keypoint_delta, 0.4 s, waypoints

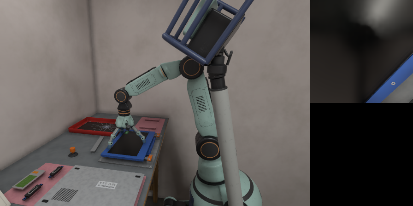R -150 426 805, 0 100 0, -99 0 17, 142, tips 0 -101 134, 88 50 134, -87 51 134. Base. Camera 435, 0 26 97, 100 -2 0

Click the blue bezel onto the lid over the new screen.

R502497499499501502499500500t500505503i497498503m502499501
